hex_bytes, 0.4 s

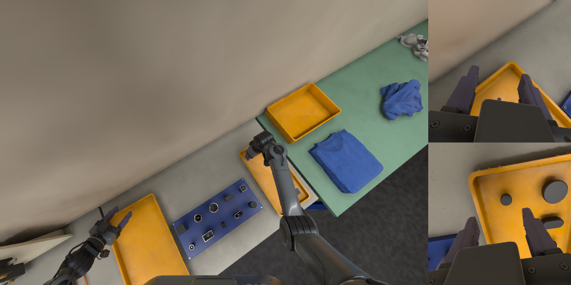R 212 876 268, 0 100 0, 86 0 51, 64. L -405 801 -22, 25 62 75, 95 0 -31, 59. Base. Head 0 69. Camera 971, 0 93 36, 100 0 0

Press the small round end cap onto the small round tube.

81688D951800800800528800800800800800800601800800800800800
